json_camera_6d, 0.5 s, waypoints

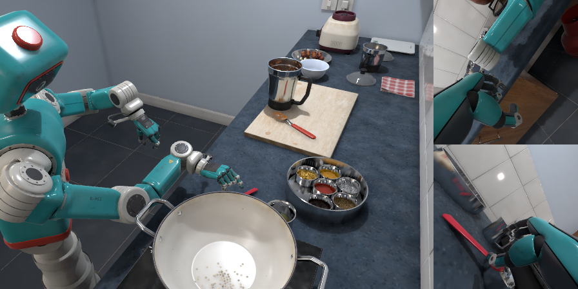R 44 112 850, 57 81 14, 66 -35 -67, 25, tips 10 7 82, 10 55 83, 4 29 49, -7 27 43, -14 26 39. L -193 7 945, 0 80 60, -85 -31 42, 16, tips 10 -13 72, 11 -48 73, 4 -29 49, -6 -27 43, -14 -26 39. Camera 655, 0 -80 -60
{"right": {"position": [0.044, 0.112, 0.850], "rotation": [0.493, -0.473, 0.730, 0.658, -0.346, -0.668], "gripper": 0.025, "thumb": [0.010, 0.007, 0.082], "index": [0.010, 0.055, 0.083], "middle": [0.004, 0.029, 0.049], "ring": [-0.007, 0.027, 0.043], "little": [-0.014, 0.026, 0.039]}, "left": {"position": [-0.193, 0.007, 0.945], "rotation": [-0.521, 0.508, -0.686, -0.854, -0.311, 0.418], "gripper": 0.016, "thumb": [0.010, -0.013, 0.072], "index": [0.011, -0.048, 0.073], "middle": [0.004, -0.029, 0.049], "ring": [-0.006, -0.027, 0.043], "little": [-0.014, -0.026, 0.039]}}

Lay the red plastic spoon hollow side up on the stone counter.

{"right": {"position": [0.050, 0.120, 0.861], "rotation": [0.487, -0.476, 0.732, 0.646, -0.368, -0.669], "gripper": 0.021, "thumb": [0.010, 0.009, 0.082], "index": [0.010, 0.050, 0.082], "middle": [0.004, 0.029, 0.050], "ring": [-0.007, 0.027, 0.043], "little": [-0.014, 0.026, 0.039]}, "left": {"position": [-0.193, 0.007, 0.945], "rotation": [-0.521, 0.509, -0.686, -0.854, -0.311, 0.417], "gripper": 0.016, "thumb": [0.011, -0.013, 0.072], "index": [0.011, -0.048, 0.073], "middle": [0.004, -0.029, 0.049], "ring": [-0.007, -0.027, 0.043], "little": [-0.014, -0.026, 0.039]}}
